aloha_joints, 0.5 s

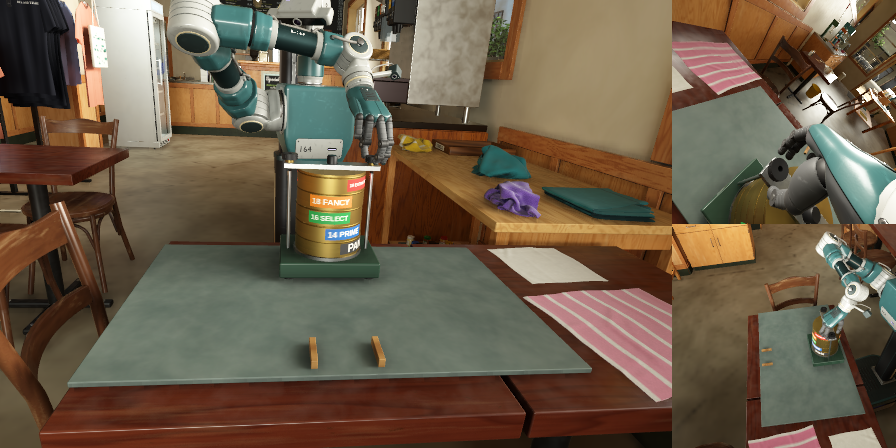R joints 126 25 -98 121 85 -80 89, 432 50 261, -1 -2 -100, 99 14 -1, 47, tips 15 16 124, 24 77 125, 6 78 125, -10 40 66, -21 39 60. Torso joints 565. Base. Camera 1266 -282 412, -90 28 -33, 28 96 6
[2.191, 0.441, -1.705, 2.115, 1.479, -1.390, 1.557, 0.49, 0.015, 0.016, 0.124, 0.024, 0.077, 0.125, 0.006, 0.078, 0.125, -0.010, 0.040, 0.066, -0.021, 0.039, 0.060, 0.565, 0.000, 0.000, 0.000]

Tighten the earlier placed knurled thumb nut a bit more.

[2.242, 0.447, -1.639, 2.057, 1.574, -1.441, 1.483, 0.62, 0.015, 0.009, 0.124, 0.024, 0.084, 0.125, 0.006, 0.085, 0.125, -0.010, 0.040, 0.066, -0.021, 0.039, 0.060, 0.565, 0.000, 0.000, 0.000]
